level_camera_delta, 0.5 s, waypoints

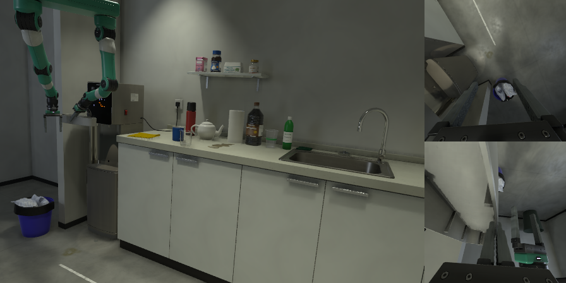R -981 247 2006, -64 71 29, -42 -1 -91, 3. L -1077 320 1941, 0 100 0, -77 0 -64, 80. Base. Camera 1242, 1 17 99, 100 -6 0

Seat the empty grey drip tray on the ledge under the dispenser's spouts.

R500500500500500500497 L500500500 B528513500
